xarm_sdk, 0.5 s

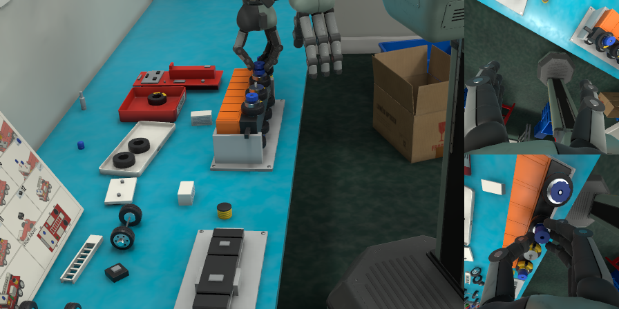R 430 -110 171, 0 0 -100, -100 -6 0, 22, tips 0 -20 145, 23 12 145, 0 20 147, -23 13 145. L 420 243 318, 0 0 -100, 0 -100 0, 126, tips 0 76 145, 23 -74 147, 0 -74 147, -23 -74 147. Base. Camera 826 1428 808, -17 -86 -49, -97 24 -7
right.set_servo_cartesian([430.4, -110.4, 170.9, -179.7, 0.0, -86.6])
right.set_gripper_position(149)
right.move_thumb(0.0, -19.8, 144.7)
right.move_index(23.0, 12.4, 145.3)
right.move_middle(0.0, 20.1, 147.3)
right.move_ring(-23.0, 12.6, 145.5)
left.set_servo_cartesian([420.4, 242.9, 318.1, 180.0, 0.1, 0.0])
left.set_gripper_position(850)
left.move_thumb(0.0, 75.7, 144.9)
left.move_index(23.0, -74.1, 146.5)
left.move_middle(0.0, -74.1, 146.5)
left.move_ring(-23.0, -74.1, 146.5)
base.move(0.0, 0.0, 0.0)

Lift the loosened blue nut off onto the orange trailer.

right.set_servo_cartesian([430.5, -110.4, 170.3, -179.7, -0.1, -86.4])
right.set_gripper_position(395)
right.move_thumb(0.0, -47.9, 150.4)
right.move_index(23.0, 60.7, 148.1)
right.move_middle(0.0, 44.6, 151.3)
right.move_ring(-23.0, 60.8, 148.3)
left.set_servo_cartesian([420.5, 243.0, 318.0, 180.0, 0.0, 0.0])
base.move(0.1, 0.0, 0.0)
